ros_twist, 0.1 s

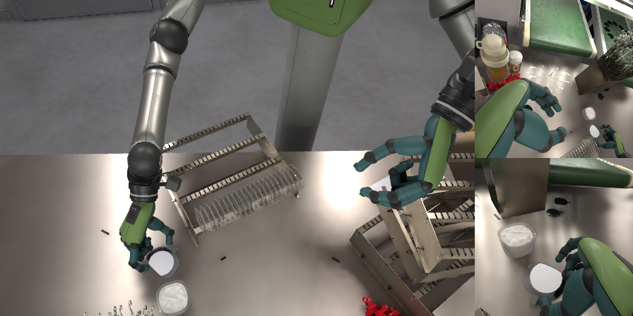R 701 3 22, 5 47 -88, 100 -1 5, 39, tips 16 10 116, 15 84 116, 6 44 74, -10 40 66, -22 39 59. L 486 311 356, 42 -71 -57, -62 -68 39, 24, tips 15 -27 124, 24 -66 125, 6 -66 125, -10 -40 67, -21 -39 60. Camera 842 317 840, -47 -32 -82, -57 82 0

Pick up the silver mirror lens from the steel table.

right_twist: {linear: {x: -0.001, y: 0.000, z: -0.023}, angular: {x: 0.00, y: 0.00, z: 0.00}}
right_gripper: {position: 0.039}
right_thumb: {thumb_x: 0.000, thumb_y: 0.000, thumb_z: 0.000}
right_index: {index_x: 0.000, index_y: 0.000, index_z: 0.000}
right_middle: {middle_x: 0.000, middle_y: 0.000, middle_z: 0.000}
right_ring: {ring_x: 0.000, ring_y: 0.000, ring_z: 0.000}
right_little: {little_x: 0.000, little_y: 0.000, little_z: 0.000}
left_twist: {linear: {x: 0.000, y: 0.000, z: 0.000}, angular: {x: 0.00, y: 0.00, z: 0.00}}
left_gripper: {position: 0.024}
left_thumb: {thumb_x: 0.000, thumb_y: 0.000, thumb_z: 0.000}
left_index: {index_x: 0.000, index_y: 0.000, index_z: 0.000}
left_middle: {middle_x: 0.000, middle_y: 0.000, middle_z: 0.000}
left_ring: {ring_x: 0.000, ring_y: 0.000, ring_z: 0.000}
left_little: {little_x: 0.000, little_y: 0.000, little_z: 0.000}
